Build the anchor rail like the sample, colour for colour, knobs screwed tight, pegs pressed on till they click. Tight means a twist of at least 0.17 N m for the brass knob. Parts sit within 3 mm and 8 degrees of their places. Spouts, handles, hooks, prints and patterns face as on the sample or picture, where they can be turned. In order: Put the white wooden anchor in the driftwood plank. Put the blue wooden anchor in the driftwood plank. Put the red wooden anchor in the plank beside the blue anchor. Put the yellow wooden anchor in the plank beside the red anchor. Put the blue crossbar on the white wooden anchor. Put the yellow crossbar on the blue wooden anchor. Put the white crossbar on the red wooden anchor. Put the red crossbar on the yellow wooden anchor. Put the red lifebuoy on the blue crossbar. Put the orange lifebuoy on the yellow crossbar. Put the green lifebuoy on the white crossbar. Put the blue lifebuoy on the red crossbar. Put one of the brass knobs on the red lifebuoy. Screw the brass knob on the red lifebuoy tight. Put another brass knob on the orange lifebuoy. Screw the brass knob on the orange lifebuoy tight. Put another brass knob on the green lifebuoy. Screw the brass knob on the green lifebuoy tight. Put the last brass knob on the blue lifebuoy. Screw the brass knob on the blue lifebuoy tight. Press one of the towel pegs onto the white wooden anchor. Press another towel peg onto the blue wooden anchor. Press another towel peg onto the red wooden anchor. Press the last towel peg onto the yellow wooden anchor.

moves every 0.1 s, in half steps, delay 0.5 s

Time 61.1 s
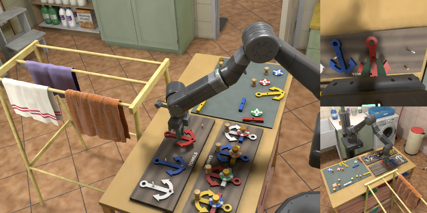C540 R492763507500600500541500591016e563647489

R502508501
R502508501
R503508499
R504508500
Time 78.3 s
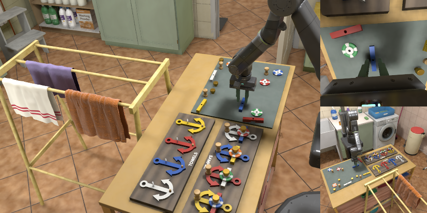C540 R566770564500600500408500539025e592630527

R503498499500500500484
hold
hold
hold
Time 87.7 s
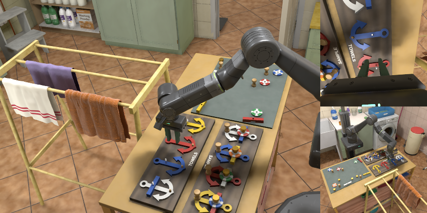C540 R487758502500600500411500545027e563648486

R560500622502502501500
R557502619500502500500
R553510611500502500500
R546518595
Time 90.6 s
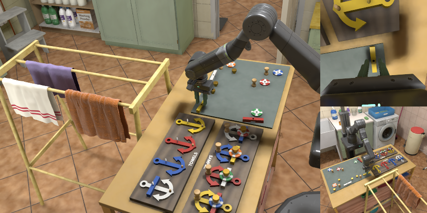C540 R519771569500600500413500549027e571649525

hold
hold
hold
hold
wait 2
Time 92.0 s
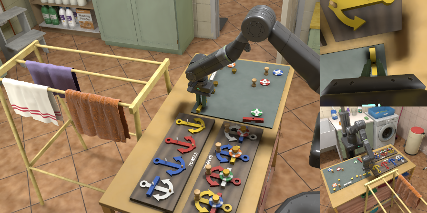C540 R519774569500600500413500549015e570650525

R500464496
R495440485
R490426470
R476432441500498500500
R461450414
R451472395500496500500
R447488387500496500500
R447496383
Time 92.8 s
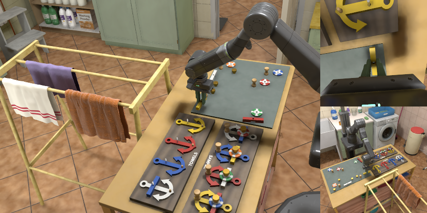C540 R519767568500600500413500549015e572646523

R447498383498496499500
R446498385
R446500385499496502500
R446500385499496502500
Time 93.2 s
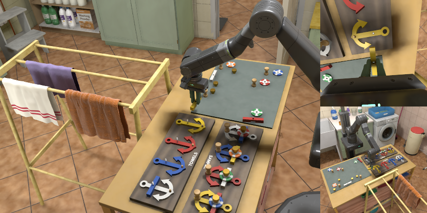C540 R510756551500600500412500547015e573640512

R446498385
R448498385500498500500
R447500387500496500500
R453506396
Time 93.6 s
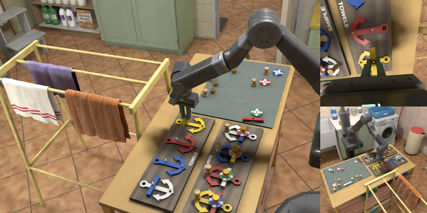C540 R498755526501600500411501545015e568642499

R460514411497496501500
R475524443
R488530471
R497522490
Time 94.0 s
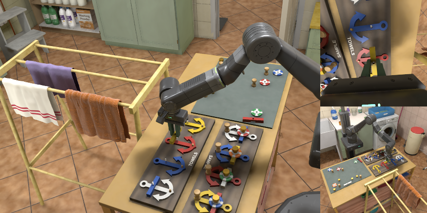C540 R486756501500600500410500543015e563647485

R501512498
hold
hold
hold
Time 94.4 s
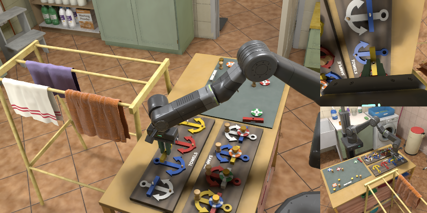C540 R476759482500600500409500541015e558656475

hold
hold
R503498503
hold
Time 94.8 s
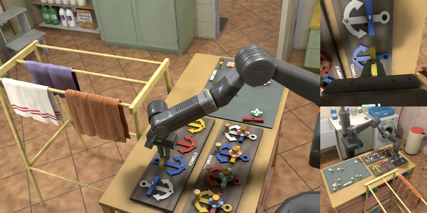C540 R476763481500600499409500541015e556658475

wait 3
R504500501
R504504501502500501500
R502506501
R503508499
R502508501
R502508501
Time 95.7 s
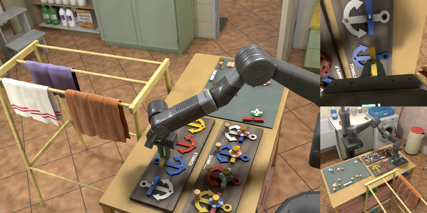C540 R476763481500600499409500541015e556658475

R502506501
R502506501
R504506501
R504508501
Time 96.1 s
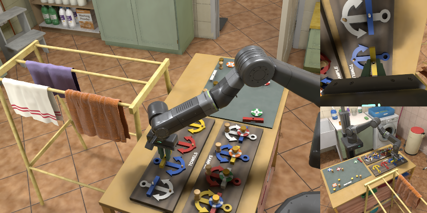C540 R476764481500600500409500541015e556659474

R504508501
R502508501
R502508501
R502508501
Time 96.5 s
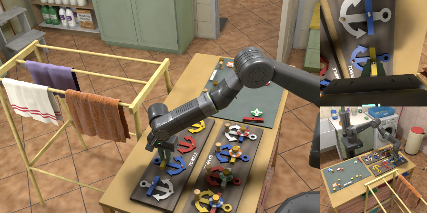C540 R476766481500600500409500541015e555660474

R502508501
R502506501500500500510
R502500501500500500508
R504498501
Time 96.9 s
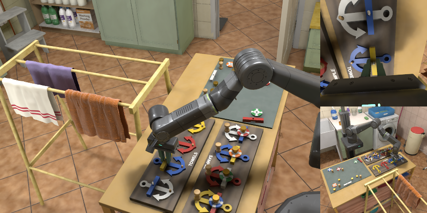C540 R476769481500600500409500541015e555661474

hold
hold
hold
hold
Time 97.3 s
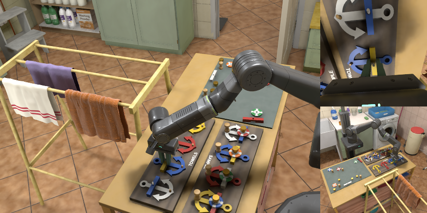C540 R476771481500600500409500541015e554663474

hold
R502480501
R502462501
R506448507
R512448520500500500504
R523456552
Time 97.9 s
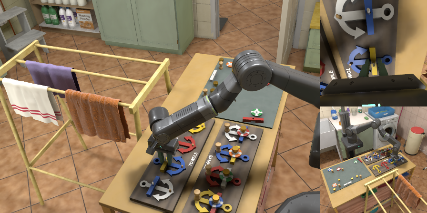C540 R476771481500600500409500541023e554662474

R537472586
R548486609
R552494619
R554498624500498500500
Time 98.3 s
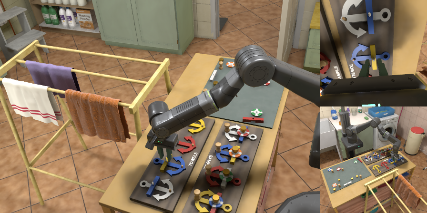C540 R476763482500600500409500541023e556659475

R556498627
R556498627
R554500624
R554500624
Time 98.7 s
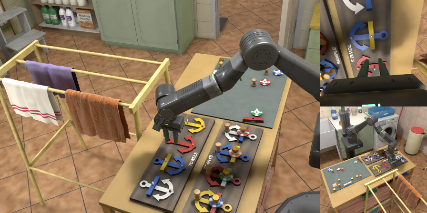C540 R484758501500600500409500541027e561650483

R554500624
R554498624
R554500624500498500500
R554500624
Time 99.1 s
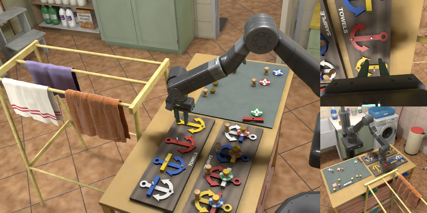C540 R496758528500600500408500540027e566645498

R554500624
R553498624
R553500622
R553500622
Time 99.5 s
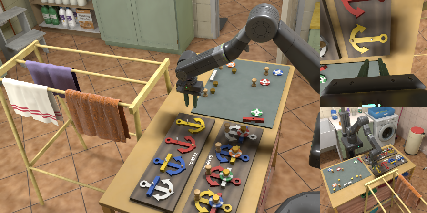C540 R508758555500600500408500540027e570644513

R554500624
R553500624
R553502622502498501500
R551508612
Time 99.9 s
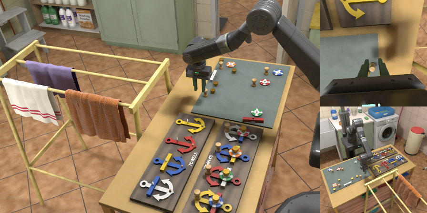C540 R520758582500600499408500539027e575646528

R544516597
R528526565
R514532531
R505526509
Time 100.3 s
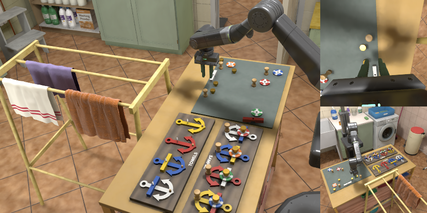C540 R532759609500600499408500539027e580652543

R502512501
hold
hold
hold
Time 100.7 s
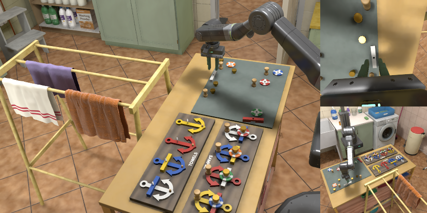C540 R540763627500600500408500538027e584662556

hold
hold
R498498493
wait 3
R501506498
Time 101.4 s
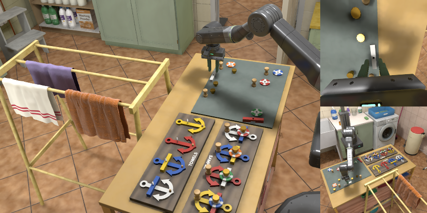C540 R540766628500600500408500538027e584665557

R501516498
R501524498
R501524498
R501522498
R501516496
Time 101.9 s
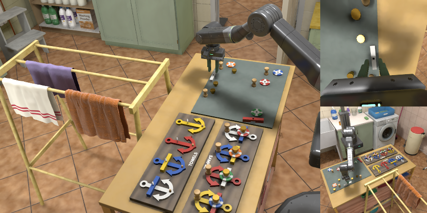C540 R540766627500600500408500538027e583664557

R501508496
hold
hold
R501498498500500500482
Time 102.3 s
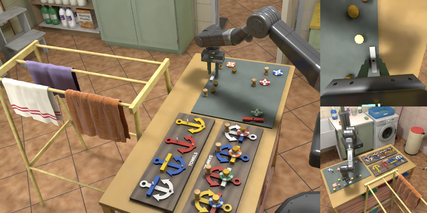C540 R540771627500600500408500538027e583667558

hold
hold
hold
hold
hold
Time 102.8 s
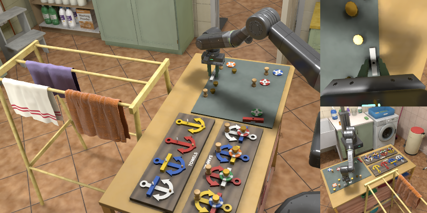C540 R540774627500600500408500538027e582668558

hold
hold
R501480498500500500504
R500462496
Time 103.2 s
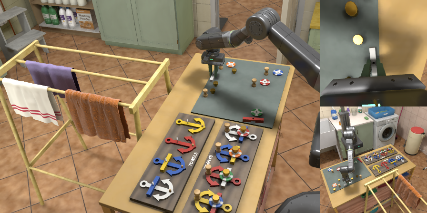C540 R540774627500600500408500538015e582669558

R494438483
R488426465
R474430434
R464452406
R455474386
R451490378
R451496378500502500500
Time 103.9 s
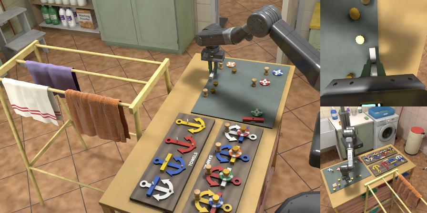C540 R539767626500600500408500538015e583664556

R451498378
R451498378
R451498378
R451498378
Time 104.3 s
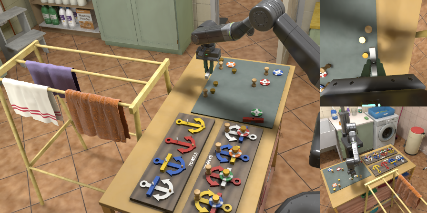C540 R531756608500600500408500538015e581651544

R451498378498502499500
R451498378
R451498378
R451498378
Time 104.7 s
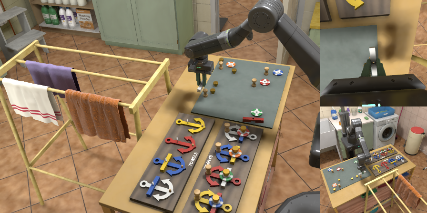C540 R520756582500600501408500539015e577645529

R452498380
R452500380
R452500382499502502500
R455506390
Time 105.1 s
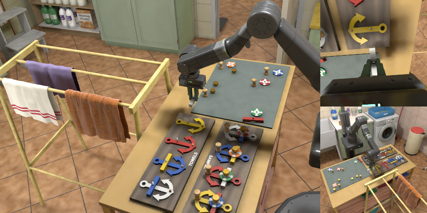C540 R509756556500600500408500540015e572643515

R464514404
R477524437
R488530470
R497526490
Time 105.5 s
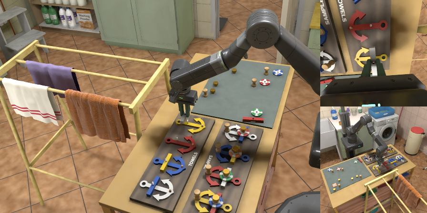C540 R497756530500600500408500540015e567643501

R501514498500500500500
hold
hold
hold
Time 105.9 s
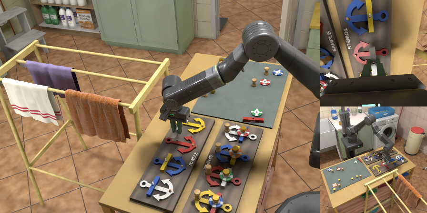C540 R489759510500600500409500541015e563648490

hold
hold
R505500504
R504500506
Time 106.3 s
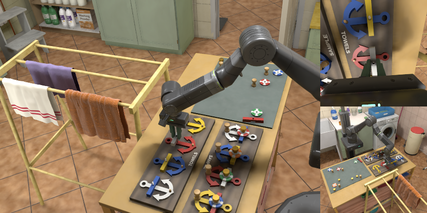C540 R488763508500600500409500541015e561650489

hold
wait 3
R504500501
R504504501
R502508501
